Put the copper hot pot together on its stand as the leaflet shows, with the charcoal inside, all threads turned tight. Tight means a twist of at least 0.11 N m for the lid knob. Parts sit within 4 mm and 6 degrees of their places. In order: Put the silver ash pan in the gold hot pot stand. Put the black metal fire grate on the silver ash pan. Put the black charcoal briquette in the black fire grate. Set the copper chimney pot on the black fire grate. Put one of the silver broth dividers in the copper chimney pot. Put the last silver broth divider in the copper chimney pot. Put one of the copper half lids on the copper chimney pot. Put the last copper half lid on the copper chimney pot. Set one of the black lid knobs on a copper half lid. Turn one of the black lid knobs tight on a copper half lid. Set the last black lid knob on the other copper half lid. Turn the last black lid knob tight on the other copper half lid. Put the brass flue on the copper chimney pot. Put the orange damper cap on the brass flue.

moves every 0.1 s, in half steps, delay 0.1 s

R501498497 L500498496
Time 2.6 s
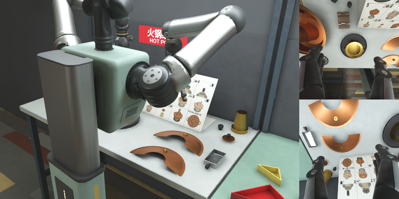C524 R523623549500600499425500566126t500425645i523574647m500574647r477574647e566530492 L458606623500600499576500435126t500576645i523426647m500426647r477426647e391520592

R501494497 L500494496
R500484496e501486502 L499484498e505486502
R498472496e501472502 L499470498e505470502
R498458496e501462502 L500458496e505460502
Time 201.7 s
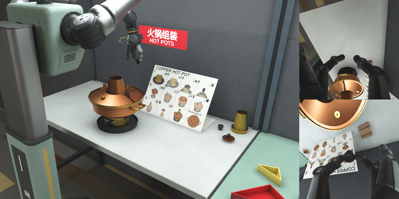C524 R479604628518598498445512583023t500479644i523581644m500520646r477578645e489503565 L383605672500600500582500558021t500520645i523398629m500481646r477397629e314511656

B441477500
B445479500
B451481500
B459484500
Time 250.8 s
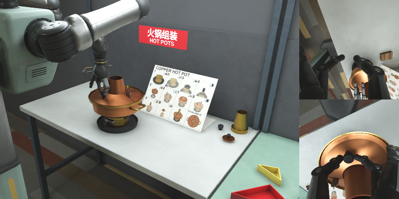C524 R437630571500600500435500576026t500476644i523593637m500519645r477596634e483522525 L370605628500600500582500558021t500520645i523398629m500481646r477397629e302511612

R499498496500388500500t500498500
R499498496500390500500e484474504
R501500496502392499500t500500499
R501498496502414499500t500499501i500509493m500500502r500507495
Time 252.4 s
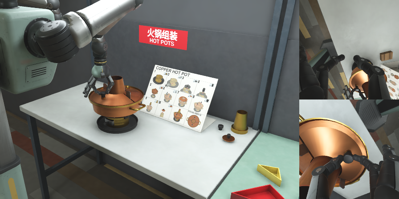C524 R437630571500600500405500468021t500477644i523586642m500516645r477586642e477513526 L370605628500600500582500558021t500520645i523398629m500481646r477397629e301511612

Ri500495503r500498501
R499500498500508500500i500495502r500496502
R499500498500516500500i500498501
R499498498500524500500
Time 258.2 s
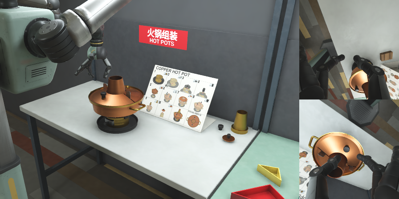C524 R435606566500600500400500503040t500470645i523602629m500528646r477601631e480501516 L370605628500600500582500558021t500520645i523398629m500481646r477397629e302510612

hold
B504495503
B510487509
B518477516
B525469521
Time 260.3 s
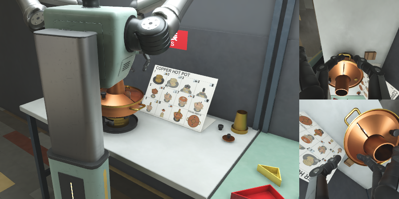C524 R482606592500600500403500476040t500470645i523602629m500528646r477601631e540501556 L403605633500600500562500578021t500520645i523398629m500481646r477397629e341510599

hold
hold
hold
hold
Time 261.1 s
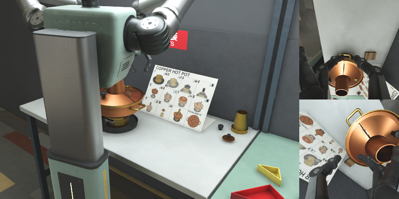C524 R486607592499600500403499474042t500470645i523602629m500529646r477601631e543502554 L403605634500600500562500578021t500520645i523398629m500481646r477397629e342510600

R595512480502486502500e565508448
R601512477502484502500e566508440
R601510479504484502500e566512434
R603512479504484502500
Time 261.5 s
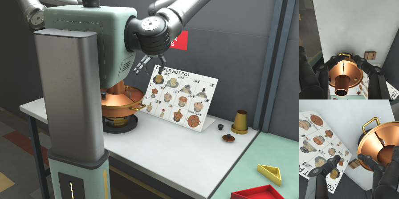C524 R506609588497600501407498464044t500468645i523602629m500530646r477601631e558504542 L404605634500600500563500578021t500520645i523398629m500481646r477397629e342510600

R603512479504486502500e566540432
R605514479504486502500e562548430 L502498498
R605514479502484500500e556552430
R603514479504484500500
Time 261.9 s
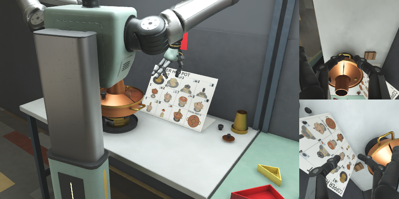C524 R529613584495600504412497453044t500468645i523602629m500530646r477601631e572511525 L404605634500600500562500578021t500520645i523398629m500481646r477397629e342510600

R601516479504484500500
R599518482504484500500
R599522481504486500500e525542448
R599528480504486500500
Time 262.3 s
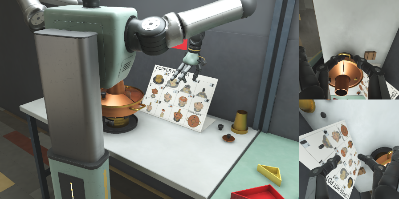C524 R551616580493600506418498443044t500468645i523602629m500530646r477601631e581520510 L404605634500600500562500578021t500520645i523398629m500481646r477397629e342511600

R597536482504486500500
R593544482504486500500e510540473
R585550482504486500500e509544481
R579558485504488500500e507542489
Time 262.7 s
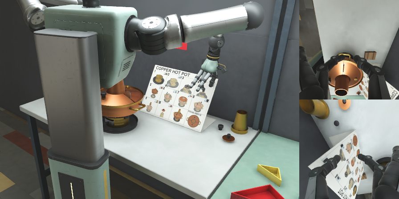C524 R573625576491599508425498434044t500468645i523602629m500530646r477601631e585529500 L404605634500600500562500578021t500520645i523398629m500481646r477397629e342510600

R571568487504490500500e504538502
R563578486502490500500e503544510
R551586489502492500500
R538592492502494498500
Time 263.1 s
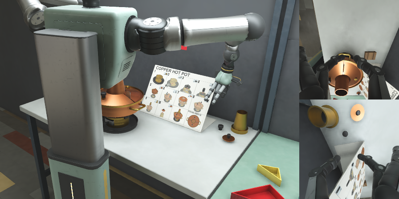C524 R589640573490599508431499428044t500468645i523602629m500530646r477601631e586538499 L404605634500600500562500578021t500520645i523398629m500481646r477397629e342511600

R526590496502496498500
R514584497
R506562498
R502540498
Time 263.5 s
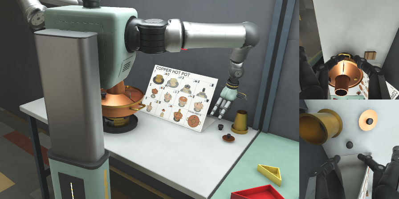C524 R596660571489599508433499425044t500468645i523602629m500530646r477601631e585547505 L404605634500600500562500578021t500520645i523398629m500481646r477397629e342511600

R498518498502500500500
hold
hold
hold
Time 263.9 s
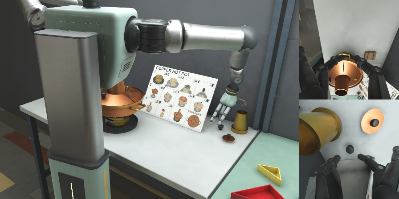C524 R596666571489599509433500425044t500468645i523602629m500530646r477601631e585549507 L404605634500600500563500578021t500520645i523398629m500481646r477397629e342511600

hold
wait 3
R496496500
hold
hold
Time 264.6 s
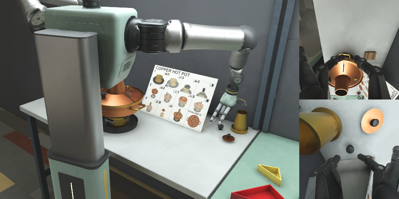C524 R596666571489599509433500425044t500468645i523602629m500530646r477601631e585549507 L404605634500600500562500578021t500520645i523398629m500481646r477397629e342511600

hold
R492512497
R488528497
R486538499502502498500
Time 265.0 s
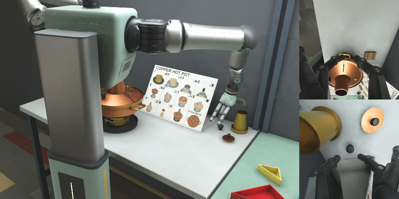C524 R596667572489599509433500425044t500468645i523602629m500530646r477601631e585550507 L404605634500600500562500578021t500520645i523398629m500481646r477397629e342511600

R488544501
R492540501
R494532502500500500500
R496516502
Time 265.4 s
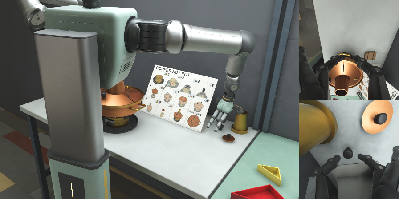C524 R593676572490599510433501426044t500468645i523602629m500530646r477601631e584554510 L404605634500600500562500578021t500520645i523398629m500481646r477397629e342511600

hold
hold
hold
R498498498t500503500m500497500r500502498
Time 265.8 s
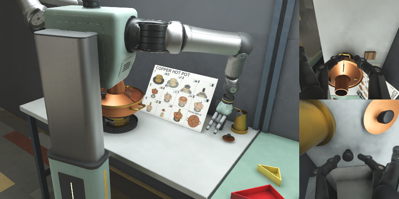C524 R593679572490599510433501426044t500468645i523602629m500530646r477601631e583556511 L404605634500600500562500578021t500520645i523398629m500481646r477397629e342511600

Rt500507500m500493500
Rt500510500m500490500
Rt500502500m500498500
Rt500506499i500497503m500491498r500501499
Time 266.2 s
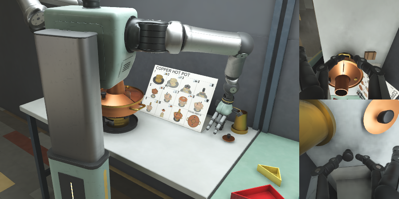C524 R593679572490599510433501426030t500475645i523602629m500523646r477600632e583556511 L404605634500600500562500578021t500520645i523398629m500481646r477397629e342511600

Rt500502500i500501500m500498500r500503497
Rt500501500m500500501r500503497
Rt500505499i500499501m500494499r500502498
Rt500509498i500495504m500488496r500498501
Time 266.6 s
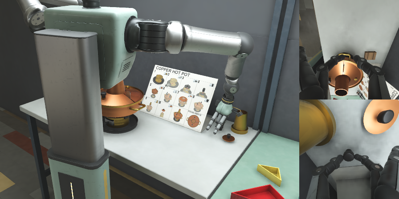C524 R593679572490599510433501426027t500476645i523602630m500521647r477599632e583556511 L404605634500600500562500578021t500520645i523398629m500481646r477397629e342511600

Rt500506498i500492506m500492497r500495504
Rt500506498i500492506m500492497r500495504
Rt500506498i500495503r500496503
Ri500499501m500491497
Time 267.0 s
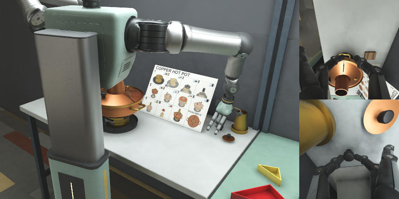C524 R593679572490599510433501426024t500478644i523590639m500519646r477592638e583556511 L404605634500600500562500578021t500520645i523398629m500481646r477397629e342511600

Rt500506498i500501499r500498501
Rt500507498i500502499m500490497r500498501
R500490498r500498501
R500476498i500502499m500489497r500496502
R496456498r500495503
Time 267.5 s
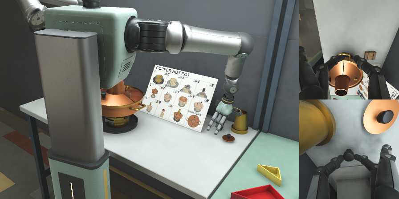C524 R593678572490599510433501426023t500478644i523587641m500519646r477589640e583556511 L404605634500600500562500578021t500520645i523398629m500481646r477397629e342511600

R492436497500498500500t500508498m500488496r500495503
R488418495500494498500r500495502
R477406491500488498500t500509497m500487495r500497501
R463400492500482498500t500510497m500485495r500498501
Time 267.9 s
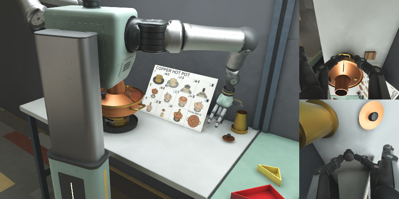C524 R592665572491599510434501425023t500479645i523589640m500519646r477583643e585549505 L404605634500600500562500578021t500520645i523398629m500481646r477397629e342511600

R451404489500476496500m500484494r500496502
R439414488498468496500t500511496m500483493e503464480
R427422489498462496500m500484494r500498501e500466494
R417432489498456494500r500499500
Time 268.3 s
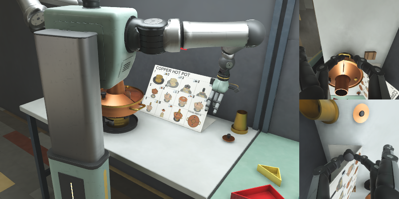C524 R582644570492599509449503414022t500479644i523589640m500519646r477579645e586541497 L404605634500600500562500578021t500520645i523398629m500481646r477397629e342511600

R411442492498452494500
R405450494498448496500
R400458497498446496500
R396464501498444496500e490470557
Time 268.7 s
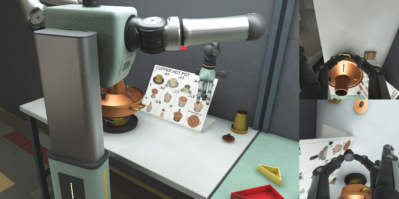C524 R563631568493600505483504401022t500479644i523589640m500519646r477578645e586536498 L404605634500600500562500578021t500520645i523398629m500481646r477397629e342510600

R396472505498442496500e485468571
R394478511498440496500e478472586
R393482515498438498500e470474594
R395486519496438498500e461474603
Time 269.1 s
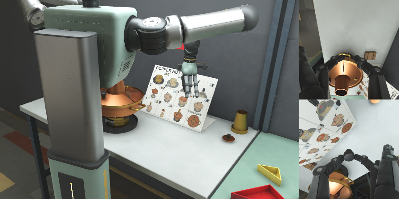C524 R540625570496600501528502404022t500479644i523589640m500519646r477578645e583530512 L404605634500600500562500578021t500520645i523398629m500481646r477397629e342510600

R397490523496440498500e447472608
R396492529496438498500e435460608
R398492533496440500500e423460603
R402492536496440500500e418474596
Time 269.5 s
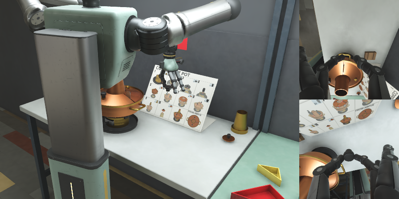C524 R517623576498600497569499428022t500479644i523589640m500519646r477578645e571522536 L404605634500600500562500578021t500520645i523398629m500481646r477397629e342510600

R405494542496440500500e418486588
R407496546496440502500e411492580
R407496550496440502500e407492572
R409498554496442502500e402494565
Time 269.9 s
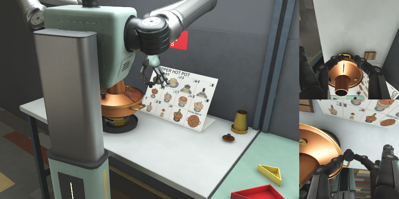C524 R496622586501600492594497466022t500479644i523589640m500519646r477578645e552518556 L404605634500600500562500578021t500520645i523398629m500481646r477397629e342510600

R414498558494444504500
R418500560494444504500
R428504557496448502500
R443508546496458502500
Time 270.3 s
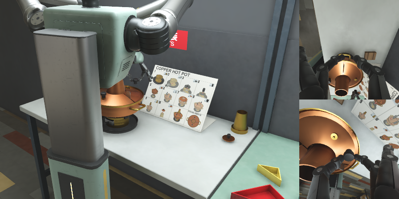C524 R476622599503599488599498510022t500479644i523589640m500519646r477578645e529517569 L403605634500600500562500578021t500520645i523398629m500481646r477397629e342510600

R462512531498474502500
R481510515500486502500
R496504504
hold
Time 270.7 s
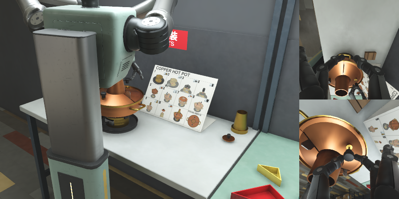C524 R466624607505599486595500533022t500479644i523589640m500519646r477578645e515519573 L403605634500600500562500578021t500520645i523398629m500481646r477397629e342510600

R502498496502500502500
hold
hold
hold
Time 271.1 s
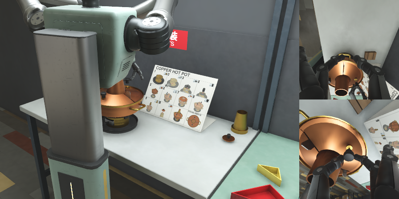C524 R467624607504599487594501533022t500479644i523589640m500519646r477578645e516519573 L404605634500600500563500578021t500520645i523398629m500481646r477397629e342510600

R502498498
hold
R504504496500500498500
R504512494498500494500
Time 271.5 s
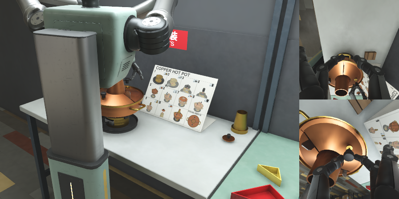C524 R467624607504599487594501533022t500479644i523589640m500519646r477578645e516519573 L404605634500600500562500578021t500520645i523398629m500481646r477397629e342510600

R502516494
R502516496
R502514496500500498500
R502512496
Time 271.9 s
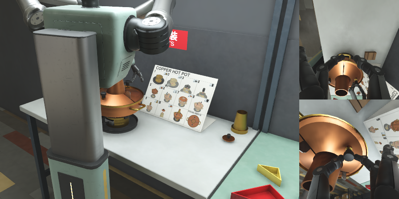C524 R467628607507599486594498533022t500479644i523589640m500519646r477578645e513520574 L403605634500600500562500578021t500520645i523398629m500481646r477397629e342510600

R502508496
hold
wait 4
R504500496
hold
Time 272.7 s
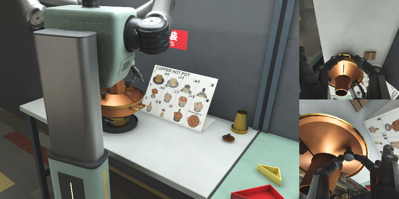C524 R467629607507599486594498533022t500479644i523589640m500519646r477578645e513522575 L404605634500600500563500578021t500520645i523398629m500481646r477397629e342510600

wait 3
Rt500506498m500491497
Rt500501500m500499500
Rt500499500m500501500
hold
Rt500499500m500501500
Rt500499500m500501500
Rt500496500m500504500
Rt500496500
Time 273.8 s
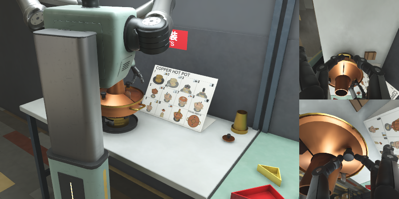C524 R467630607507599486594498533027t500476645i523589640m500521646r477578645e513522575 L404605634500600500563500578021t500520645i523398629m500481646r477397629e342510600

hold
Ri500506496m500502500r500511494
R502498498504500504500i500510493r500514492
R504498496512500507500i500509493m500501500r500514492
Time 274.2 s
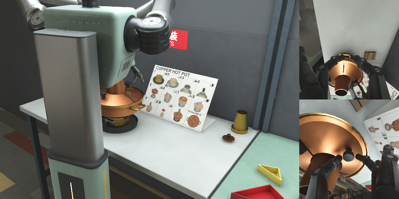C524 R467630607507599486594498533034t500473645i523590639m500524646r477580644e513522575 L404605634500600500563500578021t500520645i523398629m500481646r477397629e342510600

R506498496517502509500i500508493m500501500r500512492
R504496496519502509500i500507494r500509493
R502496496514502507500r500508494
R500498496i500504496
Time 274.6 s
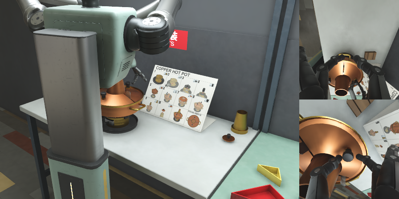C524 R468630607502600497595500532035t500473645i523598633m500526646r477596634e521521573 L404605634500600500562500578021t500520645i523398629m500481646r477397629e342510600

R500500496502500502500i500502498r500504497
hold
R502498498t500503500m500497500
Rt500504500m500495500
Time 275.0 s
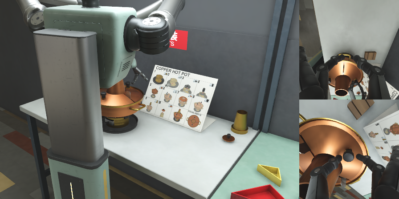C524 R467630607500600500595500532035t500473645i523602630m500526646r477602630e523521572 L403605634500600500562500578021t500520645i523398629m500481646r477397629e342510600

Rt500504500
Rt500501500m500499500
Rt500504499i500499501m500494498r500499501
Rt500508498i500494505m500488496r500494505
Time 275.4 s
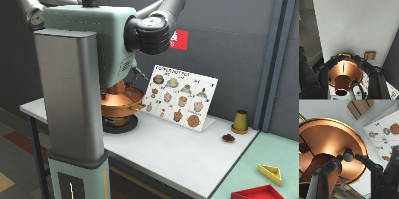C524 R468630607499600500595501532029t500475645i523602629m500521646r477602630e523521572 L404605634500600500563500578021t500520645i523398629m500481646r477397629e342510600

Rt500512496m500483494
Rt500512496i500494505r500494505
Rt500513496i500494505m500485495r500494505
Rt500512496i500493505m500486495r500493505
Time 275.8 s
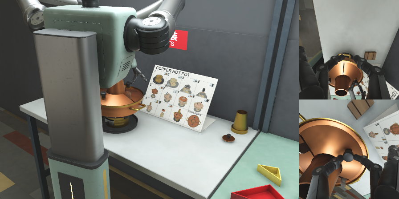C524 R468630607500600500595500532023t500477644i523596635m500518645r477596635e523521572 L404605634500600500562500578021t500520645i523398629m500481646r477397629e342510600

Rt500511497i500493505m500487496r500493505
Rt500510497m500488496r500494504
Rt500509497i500495503m500489496r500494503
R502498498500514500500t500508498m500490497
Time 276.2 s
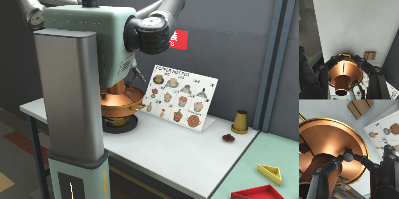C524 R468630607500600500595500532023t500478644i523589640m500518645r477588640e523521572 L403605634500600500562500578021t500520645i523398629m500481646r477397629e342510600

R502498498500538500500i500497502r500496502
R502498496500566500500t500507498i500497502m500491497r500495503
R502498496500592500500r500494503
R500498496500606500500i500499500m500492497r500496502
